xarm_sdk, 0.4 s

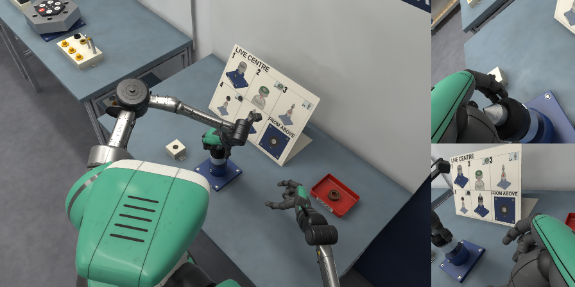R 458 -33 200, -21 79 -57, 97 25 -1, 43, tips 15 7 124, 15 86 125, 6 44 74, -10 40 66, -21 39 59. L 478 241 138, 0 0 -100, 5 -100 0, 62, tips 15 -8 124, 24 -85 125, 6 -85 126, -10 -40 66, -21 -39 59. Base. Camera -60 -335 1170, 42 46 -78, 74 -68 0
right.set_servo_cartesian([458.4, -32.9, 199.7, -179.3, -55.2, 103.8])
right.set_gripper_position(380)
right.move_thumb(14.7, 7.0, 124.3)
right.move_index(14.9, 86.1, 125.4)
right.move_middle(6.4, 43.8, 73.8)
right.move_ring(-9.7, 40.2, 65.7)
right.move_little(-21.5, 39.4, 59.2)
left.set_servo_cartesian([477.8, 240.5, 138.3, -179.8, 0.0, 2.8])
left.set_gripper_position(549)
left.move_thumb(14.8, -8.1, 124.3)
left.move_index(23.8, -85.2, 125.3)
left.move_middle(6.0, -85.0, 125.6)
left.move_ring(-9.9, -40.1, 66.1)
left.move_little(-21.5, -38.8, 59.3)
base.move(0.0, 0.0, 0.0)

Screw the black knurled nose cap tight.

right.set_servo_cartesian([458.1, -32.9, 199.9, -179.3, -55.2, 103.8])
right.set_gripper_position(381)
right.move_thumb(14.7, 7.2, 124.3)
right.move_index(14.9, 86.3, 125.4)
right.move_middle(6.4, 44.0, 73.7)
right.move_ring(-9.8, 40.7, 65.3)
right.move_little(-21.0, 39.2, 59.3)
left.set_servo_cartesian([479.2, 241.1, 137.6, -179.8, 0.1, 2.3])
left.set_gripper_position(497)
left.move_thumb(14.8, -13.1, 124.3)
left.move_index(23.8, -80.2, 125.3)
left.move_middle(6.0, -80.0, 125.6)
left.move_ring(-9.9, -40.0, 65.5)
left.move_little(-21.3, -38.8, 59.4)
